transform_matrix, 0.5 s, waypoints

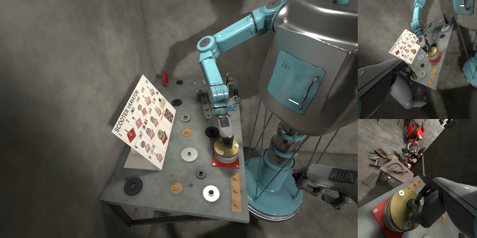R 395 8 104, 0 1 -100, 28 96 1, 7, tips 18 31 107, 18 60 108, 7 45 63. L 373 350 283, 0 0 -100, -42 91 0, 14, tips 17 -27 106, 17 -68 108, 6 -44 74. Base. Camera 692 437 757, -18 -71 -69, -93 35 -12
right matrix: -0.960 0.279 0.004 0.395 0.279 0.960 0.007 0.008 -0.002 0.008 -1.000 0.104; gripper: 0.007; thumb: 0.018 0.031 0.107; index: 0.018 0.060 0.108; middle: 0.007 0.045 0.063
left matrix: -0.906 -0.423 0.003 0.373 -0.423 0.906 0.001 0.350 -0.003 0.000 -1.000 0.283; gripper: 0.014; thumb: 0.017 -0.027 0.106; index: 0.017 -0.068 0.108; middle: 0.006 -0.044 0.074
base: 0.000 0.000 0.000

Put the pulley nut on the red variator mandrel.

right matrix: -0.294 0.956 0.007 0.394 0.956 0.294 0.007 0.006 0.005 0.009 -1.000 0.102; gripper: 0.000; thumb: 0.018 0.039 0.103; index: 0.020 0.051 0.103
left matrix: -0.906 -0.423 0.003 0.373 -0.423 0.906 0.002 0.350 -0.003 0.000 -1.000 0.283; gripper: 0.015; thumb: 0.017 -0.026 0.107; index: 0.017 -0.068 0.107
